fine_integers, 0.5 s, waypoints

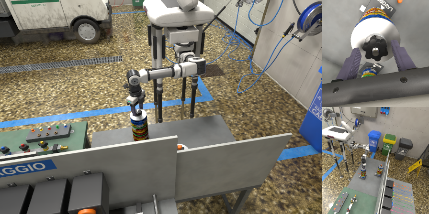R 642 -387 324, 0 0 -100, -73 68 0, 56. Base. Camera 1514 -416 1079, -75 14 -65, 20 98 -2
64206,-38681,32370,12533,-28761,-15,5619,0,0,0

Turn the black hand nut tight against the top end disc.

64184,-38697,32389,12453,-28791,-9,119,33,20,-1
